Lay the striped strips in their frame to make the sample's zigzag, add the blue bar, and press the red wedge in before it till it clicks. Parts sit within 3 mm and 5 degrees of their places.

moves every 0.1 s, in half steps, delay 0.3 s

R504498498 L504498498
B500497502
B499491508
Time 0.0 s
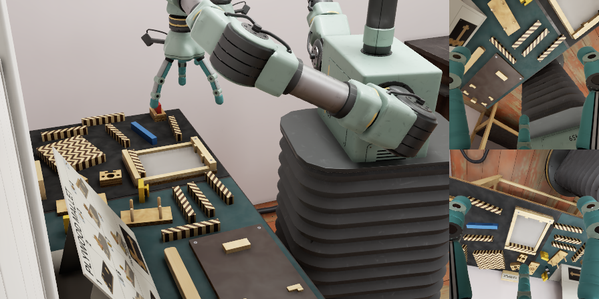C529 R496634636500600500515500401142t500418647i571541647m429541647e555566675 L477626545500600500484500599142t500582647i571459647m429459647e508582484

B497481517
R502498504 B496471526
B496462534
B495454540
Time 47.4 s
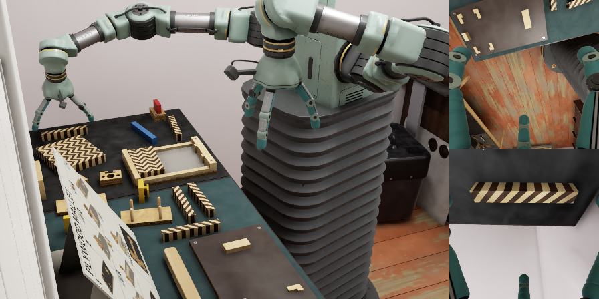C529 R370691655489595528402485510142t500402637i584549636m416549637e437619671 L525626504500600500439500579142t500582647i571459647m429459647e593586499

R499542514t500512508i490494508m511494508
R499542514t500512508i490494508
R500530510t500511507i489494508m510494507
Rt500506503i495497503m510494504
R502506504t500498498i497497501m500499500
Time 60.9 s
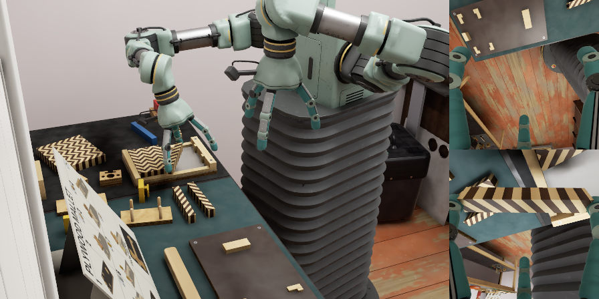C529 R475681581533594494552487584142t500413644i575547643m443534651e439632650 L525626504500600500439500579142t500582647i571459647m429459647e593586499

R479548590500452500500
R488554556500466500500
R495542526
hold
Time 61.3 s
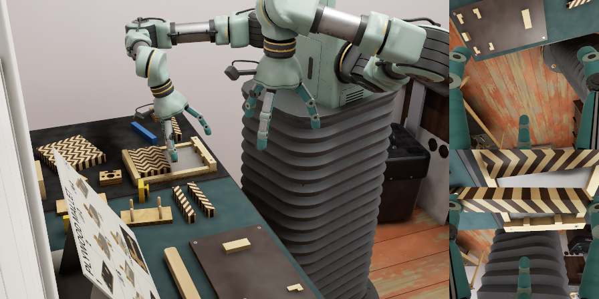C529 R471684601534594504523488597142t500413644i575547643m443534651e437629667 L525626504500600500439500579142t500582647i571459647m429459647e593586499

hold
hold
hold
R498508499499500502500
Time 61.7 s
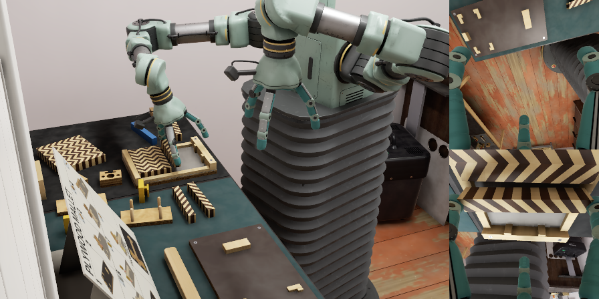C529 R470690606533594508512488599142t500413644i575547643m443534651e437631671 L525626504500600500439500579142t500582647i571459647m429459647e593586499

R495516496498500503500
R494516498
R493510502
R495508504500500503500
R496508502503500502500t499509503i492488505
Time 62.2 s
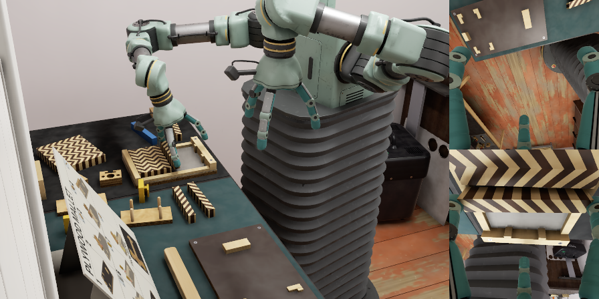C529 R469692606532594507512489599142t500413644i575547643m443534651e438632671 L525626504500600500439500579142t500582647i571459647m429459647e593586499

R498510499508500503500t500503501i497496502
R498510496508500503500t500499500i501500499m499500500
R498506496t500498499i502501498m498501500
R500502497503500502500t500498499i503501498m496502500
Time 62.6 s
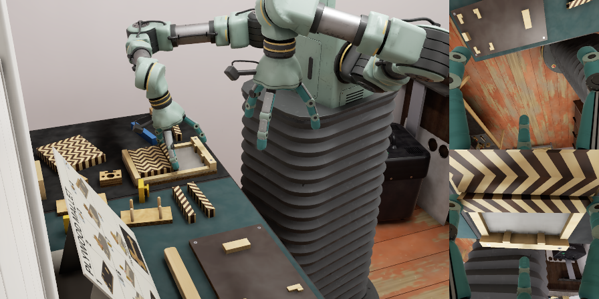C529 R468694606531595508512488599142t500413644i575547643m443534651e438632671 L525626504500600500439500579142t500582647i571459647m429459647e593586499

Rt500497498i504502498m496503499
R502498501t500491493i510504492m483510491
Rt500493495i507502494m482510489
Rt500497497i503499498m483509490
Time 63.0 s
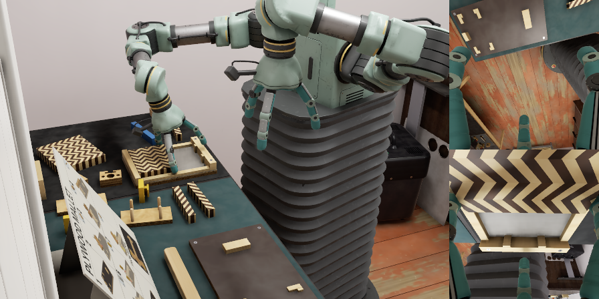C529 R468695605530595511512485598142t500410643i578548641m439535651e438632668 L525626504500600500439500579142t500582647i571459647m429459647e593586499

Rt500501500i499497501
Rm495503497
Rt500501501m497502498
hold
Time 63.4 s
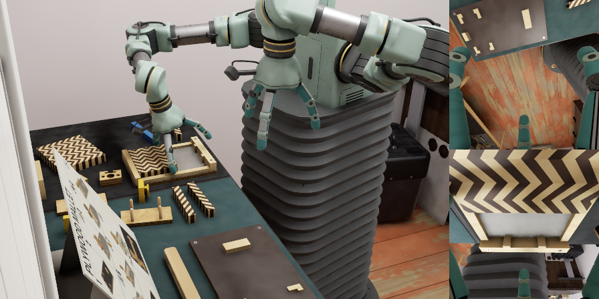C529 R468695605530595511512485598142t500403637i584550636m421545641e438632668 L525626504500600500439500579142t500582647i571459647m429459647e593586499

Ri500500501
hold
R502494501t500498498i501501499m498501498
R500472503
R500450510
R500442543500502500500
R499450580500504500500
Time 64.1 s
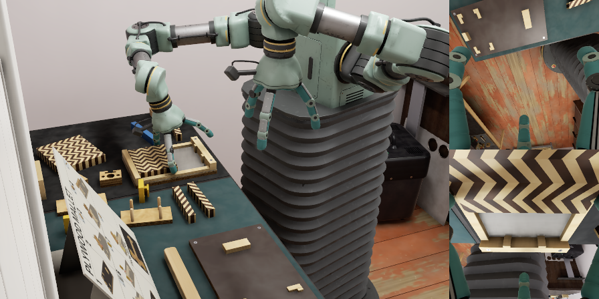C529 R468695605530595511512485598142t500404638i583548638m417548638e438632668 L525626504500600500439500579142t500582647i571459647m429459647e593586499

R497468613500506500500
R496482633500508500500
R496492640500508500500
R496496643502508501500
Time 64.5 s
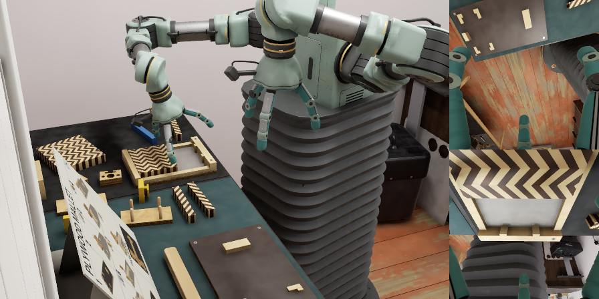C529 R468688609530595511513485598142t500402636i584549637m416549637e437628672 L525626504500600500439500579142t500582647i571459647m429459647e593586499

R496498643502508501500
R498498642502508501500
R497500639502508501500
R499504630502508501500
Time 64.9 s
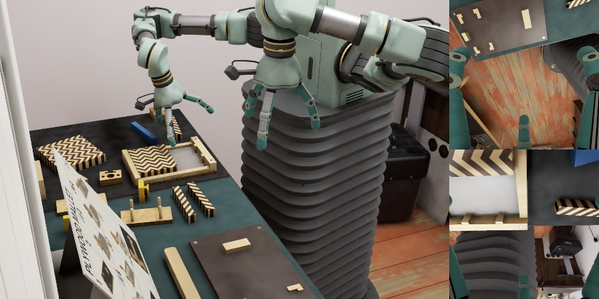C529 R467686629530595509517486598142t500402636i584549637m416549637e441627694 L525626504500600500439500579142t500582647i571459647m429459647e593586499

R501516604
R505528572500504500500
R505528539
R504518518
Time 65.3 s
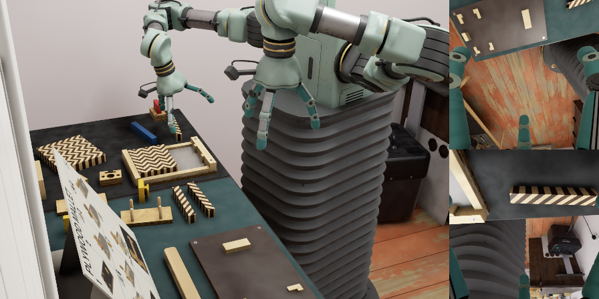C529 R467686650529595508521485597142t500402636i584549637m416549637e451625716 L525626504500600500439500579142t500582647i571459647m429459647e593586499

hold
hold
hold
hold
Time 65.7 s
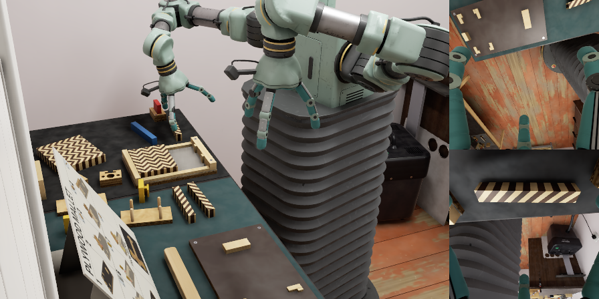C529 R467690659530595507523485596142t500402636i584549637m416549637e456626725 L525626504500600500439500579142t500582647i571459647m429459647e593586499

hold
hold
R501498498
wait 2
R503498500
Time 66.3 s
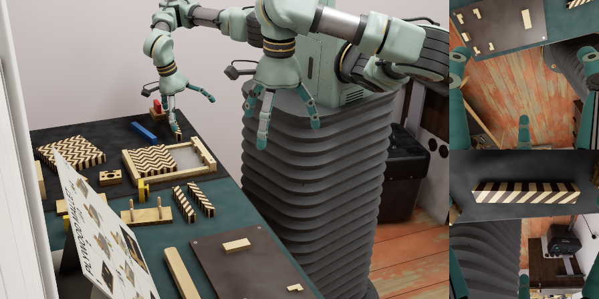C529 R467691660530595508523485596142t500402636i584549637m416549637e457626725 L525626504500600500439500579142t500582647i571459647m429459647e593586499

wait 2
R509514502
R513530503t500504503i497498503m503498503
R518542503t500511508i490494508m510494508
R516540505t500511508m510494508
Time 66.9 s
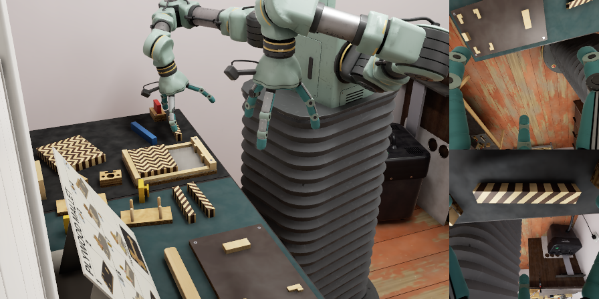C529 R467691659530595508523485596142t500402636i584549637m416549637e457626725 L525626504500600500439500579142t500582647i571459647m429459647e593586499

R512530504t500511507i490494507m511494507
Rt500508503i501500500m511494504
Rt500499499i497497502m502499501
Rt500502500i491492505m504498502
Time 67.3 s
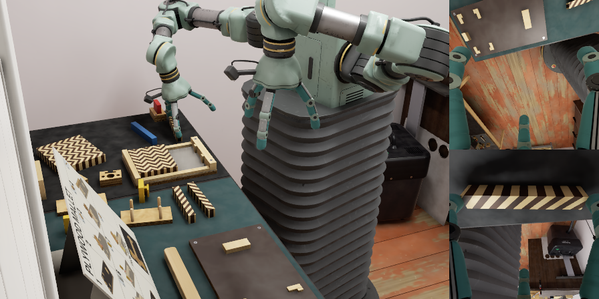C529 R469697660530595508523485596142t500412644i577545643m424544644e456628724 L525626504500600500439500579142t500582647i571459647m429459647e593586499

Rt500505501i484488507m507496503
Rt500508503m509495504
Rm507496502
R503498500t500509504i491490505
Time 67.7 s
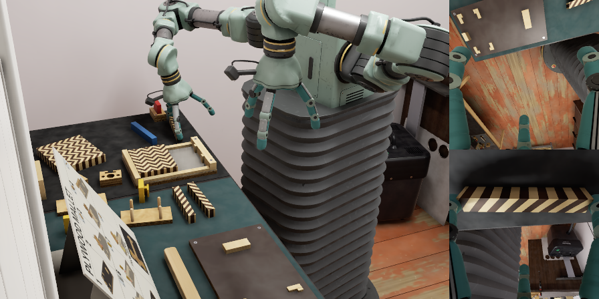C529 R470698660529595508523485596142t500412643i576546643m431540647e457628725 L525626504500600500439500579142t500582647i571459647m429459647e593586499

Ri492489505
hold
R502494501
R502474501i492488505
R502446497
R505416474500498500500
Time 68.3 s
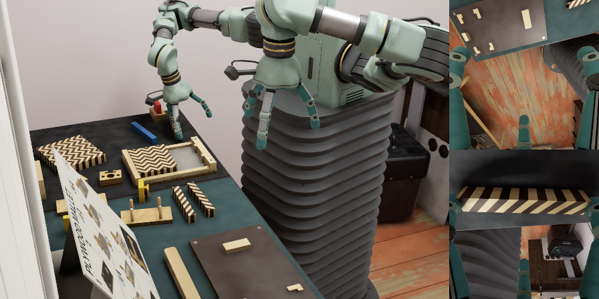C529 R470698660529595507523485596142t500412643i574546644m439535650e457628725 L525626504500600500439500579142t500582647i571459647m429459647e593586499

R508402446500496497500t499509503i493487504
R512414408500494497500
R515438378498492496500
R516464357498492496500e424498346
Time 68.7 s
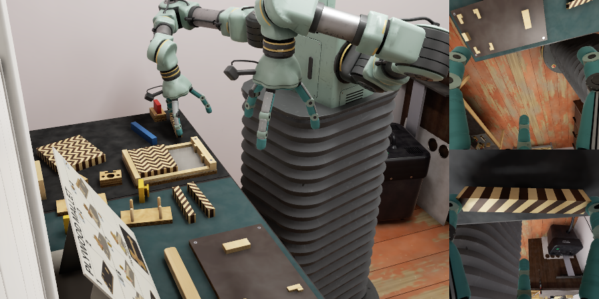C529 R470692659530595507523485596142t500412643i574546644m439535650e456627725 L525626504500600500439500579142t500582647i571459647m429459647e593586499

R518482348497492498500e432504335
R519492343497492498500e443502331
R521498345495492496500
R519512353495492496500
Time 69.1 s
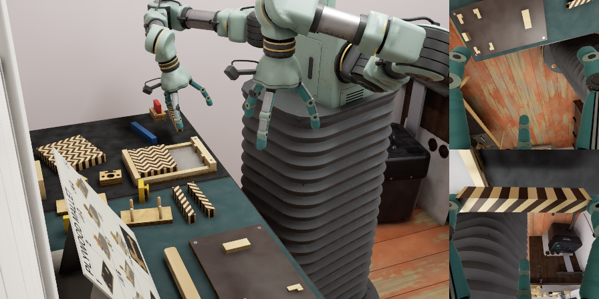C529 R471682644531595508519486597142t500412643i575545643m439535650e447625709 L525626504500600500439500579142t500582647i571459647m429459647e593586499

R518528368495492496500
R513546407t499509504
R508556446t499509504i492488505
R504546478t499509504
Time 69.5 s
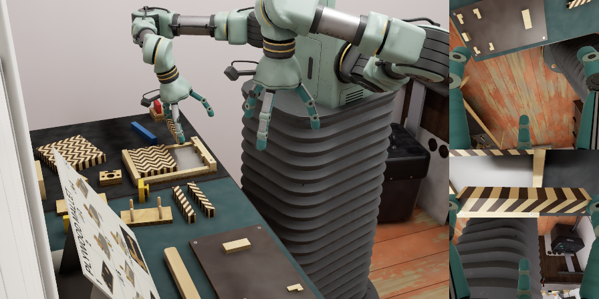C529 R473681620532594508515487598142t500412643i575545643m439535650e438626684 L525626504500600500439500579142t500582647i571459647m429459647e593586499

Rt499510504
Rt499510503
Rt499509503
Rt499509503
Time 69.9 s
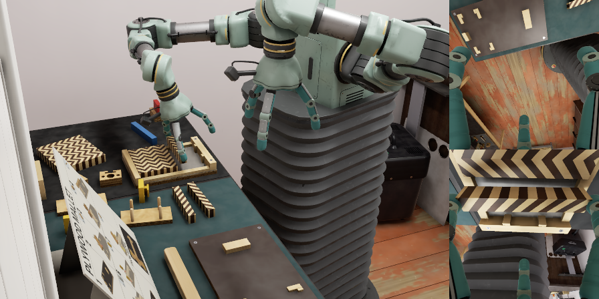C529 R474689608533594508512487598142t500412643i576544643m439535650e437631671 L525626504500600500439500579142t500582647i571459647m429459647e593586499

Rt499509504
R500500500499500502500t499509504
R498508499498498503500t499509504
R496514499496498505500t499509503
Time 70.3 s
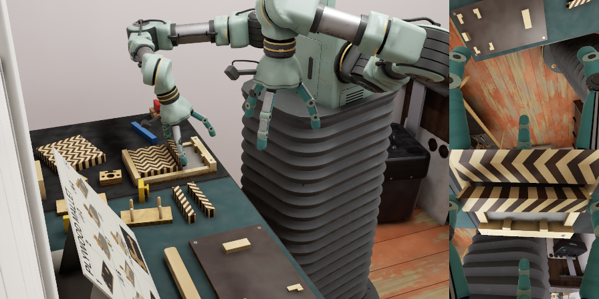C529 R474690608533594508512488599142t500412643i576545643m439535650e438632671 L525626504500600500439500579142t500582647i571459647m429459647e593586499

R495514504496498505500t499509503
R492510507t499509503
R495508506502500504500t499509504
R496508502505500504500t499507503i493492504
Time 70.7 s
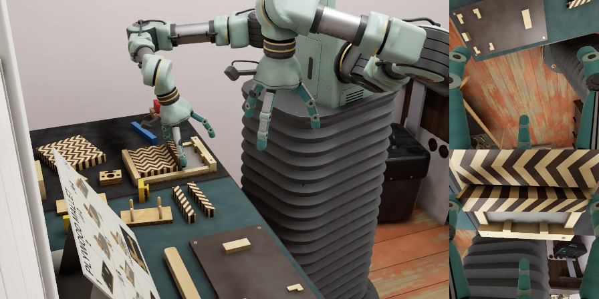C529 R474691607532595507512489599142t500412643i576545643m439535650e438632671 L525626504500600500439500579142t500582647i571459647m429459647e593586499

R497510498508500503500t500502501i498497501
R499510494508500503500t500499500i501500500m499500500
R498506496t500498499i502501498m498501500
R500502497503500502500t500498499i503501498m496502500
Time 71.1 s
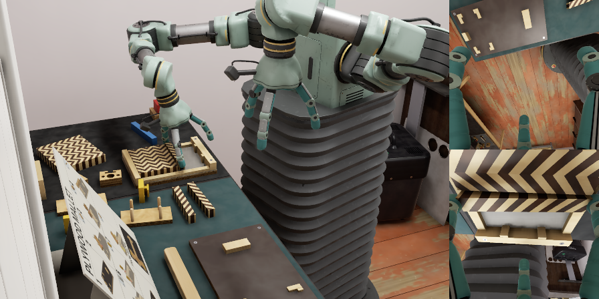C529 R473693608530595507511489599142t500412643i576545643m439535650e438633672 L525626504500600500439500579142t500582647i571459647m429459647e593586499

Rt500497498i504502497m496503499
Rt500491493i511506491m484509491
Rt500494495i508504493m484509490
Rt500497498i503502497m486508491
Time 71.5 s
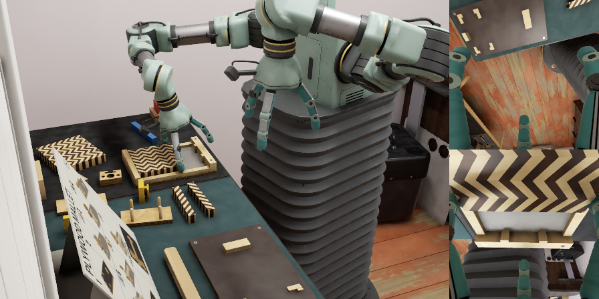C529 R472695607529595510512486598142t500409642i578546641m437536649e438633669 L525626504500600500439500579142t500582647i571459647m429459647e593586499

Rt500501501i498498502
Ri496498504m496502498
Rt500502501i497498503m498501499
hold
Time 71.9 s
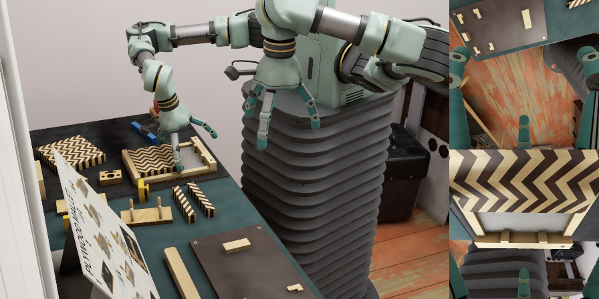C529 R472695607529595511512486598142t500403637i586550635m422545641e438633668 L525626504500600500439500579142t500582647i571459647m429459647e593586499

hold
R502472501t500498499i501501499m498501498
R503450492
R509440459
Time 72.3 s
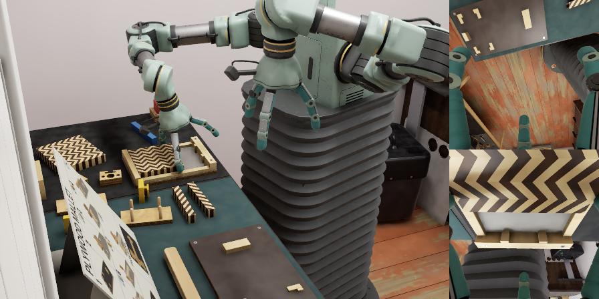C529 R472695607528595511512486598142t500404638i583548638m418547639e438633668 L525626504500600500439500579142t500582647i571459647m429459647e593586499

R517450422i501500499m499501499
R522468389
R524482370
R526492361
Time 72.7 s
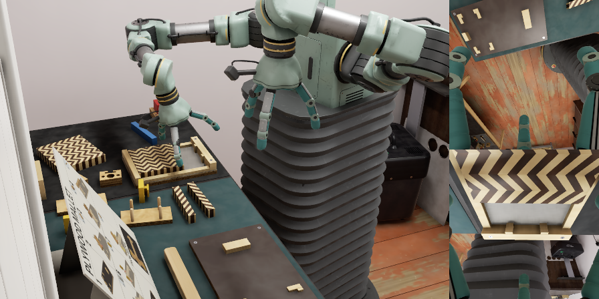C529 R472689604528595510512486598142t500403637i584549637m416548637e437630667 L525626504500600500439500579142t500582647i571459647m429459647e593586499

R527496359
R528496358500502500500
R528496361
R527498362
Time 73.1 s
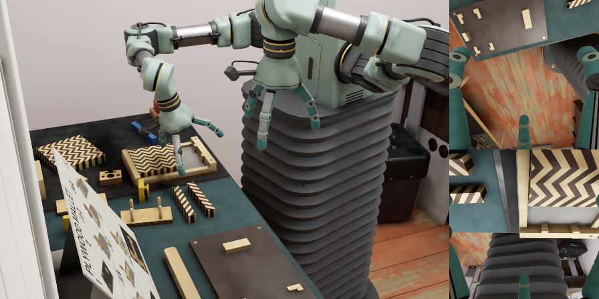C529 R475686585529595511512485598142t500402637i584549637m416549637e439628649 L525626504500600500439500579142t500582647i571459647m429459647e593586499

R525504371
R521518400
R518530433
R511528466
